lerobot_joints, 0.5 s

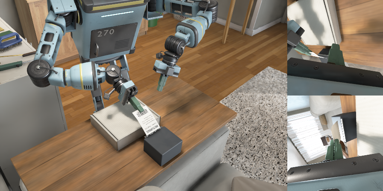R joints 82 36 -82 112 -4 -63 -11, 598 -93 145, 90 21 -38, -37 -9 -92, 0. L joints 120 32 -104 102 91 -53 58, 521 48 163, 16 -40 -90, 25 90 -35, 0. Torso joints 424. Base. Camera 1324 -478 866, -69 38 -62, 46 89 3
{"right_j1.pos": 82.0, "right_j2.pos": 36.1, "right_j3.pos": -82.1, "right_j4.pos": 111.7, "right_j5.pos": -4.1, "right_j6.pos": -62.8, "right_j7.pos": -10.6, "right_grip.pos": 0, "left_j1.pos": 119.5, "left_j2.pos": 31.7, "left_j3.pos": -104.2, "left_j4.pos": 102.3, "left_j5.pos": 90.7, "left_j6.pos": -52.6, "left_j7.pos": 57.5, "left_grip.pos": 0, "t1.pos": 424.3, "forward.pos": 0.0, "left.pos": 0.0, "turn_left.pos": 0.0}

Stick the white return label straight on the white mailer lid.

{"right_j1.pos": 75.4, "right_j2.pos": 45.3, "right_j3.pos": -85.2, "right_j4.pos": 127.9, "right_j5.pos": -14.6, "right_j6.pos": -70.3, "right_j7.pos": -5.9, "right_grip.pos": 0, "left_j1.pos": 119.6, "left_j2.pos": 31.7, "left_j3.pos": -104.1, "left_j4.pos": 102.2, "left_j5.pos": 90.8, "left_j6.pos": -52.7, "left_j7.pos": 57.5, "left_grip.pos": 0, "t1.pos": 423.8, "forward.pos": -0.1, "left.pos": 0.0, "turn_left.pos": 0.0}
